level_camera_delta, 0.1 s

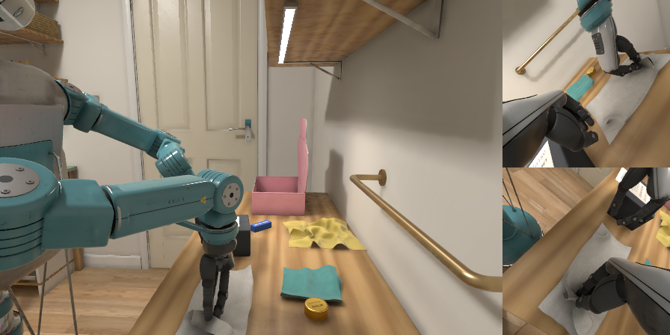R -75 355 482, -11 85 -52, 17 53 83, 0, tips 14 38 125, 22 51 126, 4 50 126. L -90 324 677, 3 100 -1, -95 4 32, 11, tips 15 -34 124, 21 -60 125, 4 -60 125. Base. Camera 378, 0 19 98, 100 0 0

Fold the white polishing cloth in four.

R500499498500500500511t501493499i500514501m500512499 L500500500500500500501t500500500i500500500m500500500 B500500500
